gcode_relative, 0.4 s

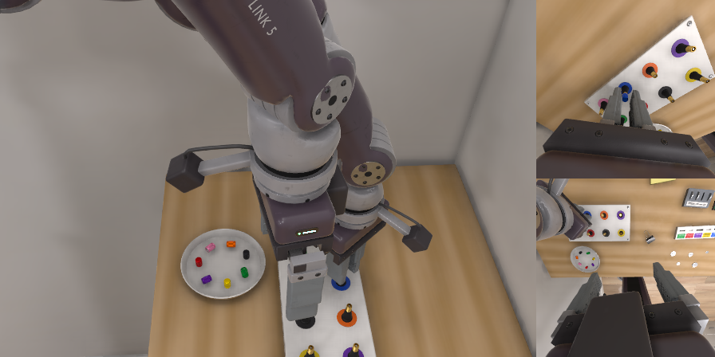R 414 -10 258, 0 0 -100, 0 -100 0, 94. L 530 101 56, 0 0 -100, -86 -50 0, 18. Camera 318 -321 718, 16 67 -72, 97 -23 0

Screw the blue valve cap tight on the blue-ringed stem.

T2 G91 G1 X0.1 Y0.7 Z0.3 A0.4 B-0.1 C18.3 S0.3
